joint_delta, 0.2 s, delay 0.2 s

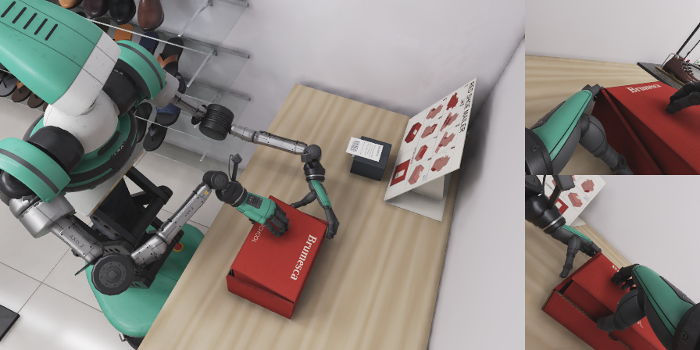R joints 65 16 -72 99 16 -81 65, 543 65 914, 21 2 -98, 97 14 22, 77, tips 15 1 125, 21 92 126, 4 93 126, -12 88 122, -27 88 109. L joints 48 17 -9 49 81 -69 -12, 632 146 847, -22 -80 -56, -97 26 0, 96, tips 15 33 110, 21 -126 110, 4 -127 111, -13 -127 107, -30 -123 86. Torso joints 252. Base. Camera 774 -507 1952, -25 55 -80, 91 42 1

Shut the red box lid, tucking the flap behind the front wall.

R450509434567327466609506t500498500i501505500m500503500r500508500l499509496 L499500500500500501498500t500500500i500501501m500500501r500500500l500500500 B500500500
